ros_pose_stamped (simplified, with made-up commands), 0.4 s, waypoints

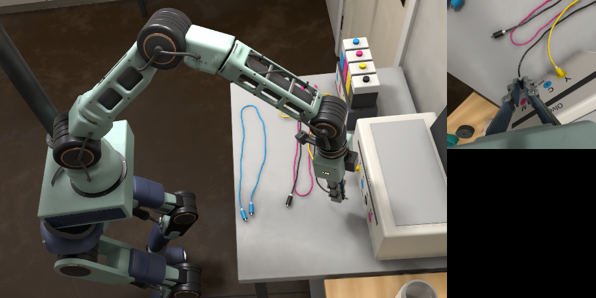R 622 -130 886, 13 -7 -99, 52 86 1, 11. Camera 413 -670 1902, -5 58 -82, 99 -9 -12
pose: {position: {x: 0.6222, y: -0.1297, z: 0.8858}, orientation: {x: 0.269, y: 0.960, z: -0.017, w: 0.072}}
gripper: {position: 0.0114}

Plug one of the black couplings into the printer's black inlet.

pose: {position: {x: 0.6484, y: -0.1382, z: 0.8637}, orientation: {x: 0.068, y: 0.995, z: 0.000, w: 0.075}}
gripper: {position: 0.0000}
